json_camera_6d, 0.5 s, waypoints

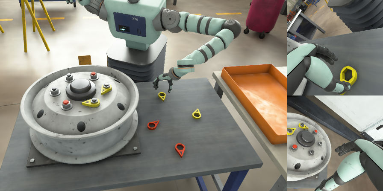R -275 -404 975, -4 77 63, -34 59 -74, 81, tips 13 -10 103, 18 89 104, 3 90 105. L 99 -34 1212, -4 77 64, 90 31 -31, 55, tips 13 -6 104, 18 -73 105, 4 -73 106. Base. Camera 783, 4 -77 -63
{"right": {"position": [-0.275, -0.404, 0.975], "rotation": [0.941, 0.243, -0.237, -0.337, 0.587, -0.736], "gripper": 0.081, "thumb": [0.013, -0.010, 0.103], "index": [0.018, 0.089, 0.104], "middle": [0.003, 0.090, 0.105]}, "left": {"position": [0.099, -0.034, 1.212], "rotation": [0.437, -0.556, 0.706, 0.898, 0.309, -0.312], "gripper": 0.055, "thumb": [0.013, -0.006, 0.104], "index": [0.018, -0.073, 0.105], "middle": [0.004, -0.073, 0.106]}, "base": [0.000, 0.000, 0.000]}

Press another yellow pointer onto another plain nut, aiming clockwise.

{"right": {"position": [-0.275, -0.405, 0.975], "rotation": [0.941, 0.243, -0.237, -0.337, 0.587, -0.736], "gripper": 0.081, "thumb": [0.013, -0.010, 0.103], "index": [0.018, 0.089, 0.104], "middle": [0.003, 0.090, 0.105]}, "left": {"position": [0.100, -0.032, 1.214], "rotation": [0.486, -0.541, 0.687, 0.873, 0.333, -0.356], "gripper": 0.055, "thumb": [0.013, -0.006, 0.104], "index": [0.018, -0.073, 0.105], "middle": [0.004, -0.073, 0.106]}, "base": [0.000, 0.000, 0.000]}
